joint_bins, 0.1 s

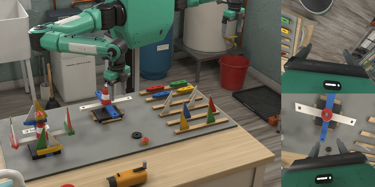R joints 91 79 -87 107 92 -94 19, 504 -479 993, -1 0 -100, -16 99 1, 58. L joints 106 58 -88 120 -75 100 -116, 471 261 1095, 0 1 -100, 0 100 1, 110. Torso joints 615. Base. Camera 1748 -1349 1833, -68 55 -48, 62 78 1

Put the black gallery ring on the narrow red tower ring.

123 120 127 116 126 134 110 134 128 128 128 128 128 128 128 255 128 128 128 128
